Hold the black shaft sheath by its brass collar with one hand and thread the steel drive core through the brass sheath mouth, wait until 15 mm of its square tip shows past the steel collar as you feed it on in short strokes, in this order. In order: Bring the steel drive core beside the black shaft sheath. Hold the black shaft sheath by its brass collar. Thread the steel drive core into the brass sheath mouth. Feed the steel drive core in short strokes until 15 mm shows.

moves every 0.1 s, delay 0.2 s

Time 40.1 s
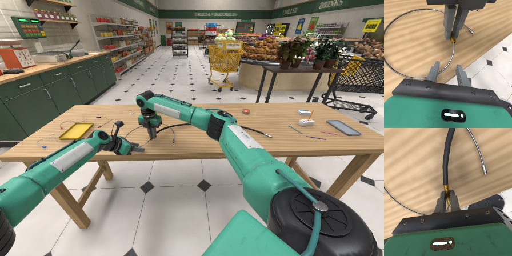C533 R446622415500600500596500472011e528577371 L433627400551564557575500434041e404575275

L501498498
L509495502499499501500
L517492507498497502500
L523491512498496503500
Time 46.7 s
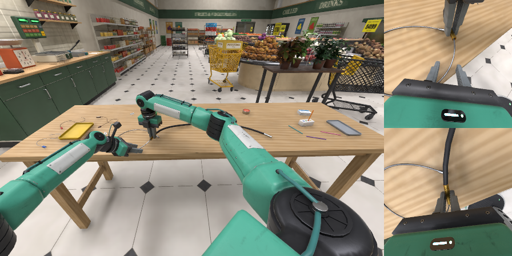C533 R446622415500600500596500472011e528577371 L432628398553564556572500431042e403577275

L502498494500500500466
L503498497
L509495505499498501500
L518491512498495502500
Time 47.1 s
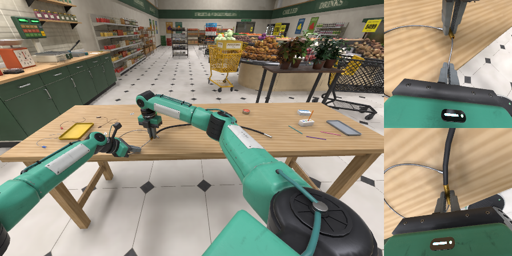C533 R446622415500600500596500472011e528577371 L433628397553564555572500431003e402576274

L524489517497493503500
L521490519497493503500
L514493513
L507496506500498501539
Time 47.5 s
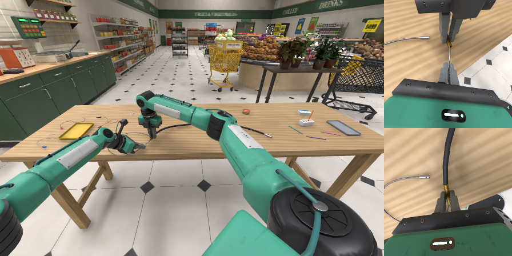C533 R446622415500600500596500472011e528577371 L440625404547568557577499437003e413572280

hold
L499499495
L492501487501502499500
L485503480502505498500
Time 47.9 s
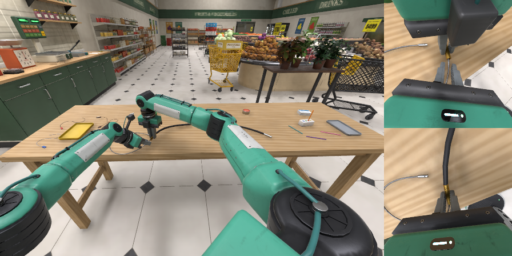C533 R446622415500600500596500472011e528577371 L442624406545568557578500438038e417572281

L479504478504506497500e469507486
L478505479504507497500
L480505484503507498500
L484504488502505498500
